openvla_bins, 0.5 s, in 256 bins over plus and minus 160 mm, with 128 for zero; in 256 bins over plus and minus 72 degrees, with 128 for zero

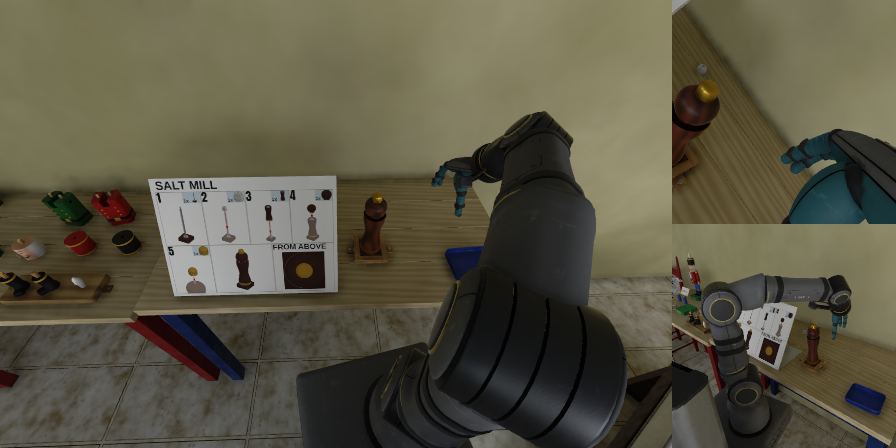R 237 -60 577, 0 67 74, -20 -73 66, 81, tips 13 -9 104, 20 87 105, 5 88 105. Base. Camera 1446, 0 -67 -74

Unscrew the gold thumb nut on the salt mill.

111 109 141 128 151 154 159 128 141 129 128 120 128 128 120 128 128 128 128
